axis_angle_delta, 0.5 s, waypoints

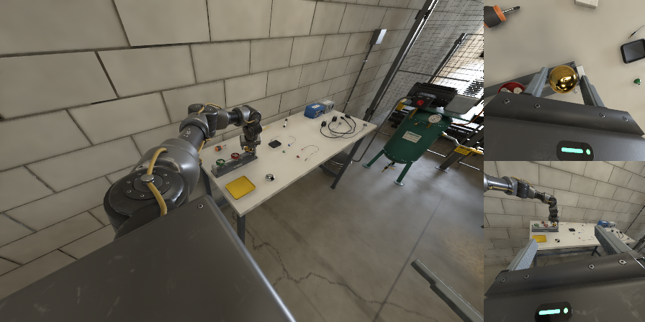R 414 -43 406, 31 95 -7, 88 -26 40, 110. L 589 681 88, 25 43 -87, 87 -49 2, 62. Camera 99 68 661, 44 61 -66, 81 -58 0

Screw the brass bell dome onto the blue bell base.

right position: 0.0 0.0 0.0
left position: -0.2 0.1 0.0; rotation: 0.08 0.07 0.99 7.6; gripper: 4.9
